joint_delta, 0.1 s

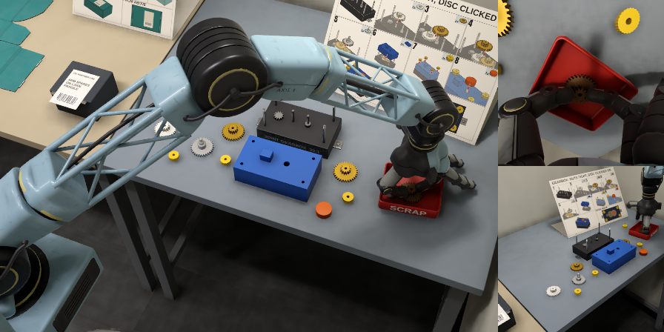R joints 44 59 -5 70 5 51 2, 637 -603 15, 0 0 -100, 63 -78 0, 16, tips 0 -22 157, 30 124 157, 0 18 160, -30 123 158. Torso joints 485. Base. Camera -259 -683 1291, 52 28 -80, 39 -92 -6

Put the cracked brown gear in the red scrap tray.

R500500500500500500500485t500499500i500501500m500499500r500501500 B500500500
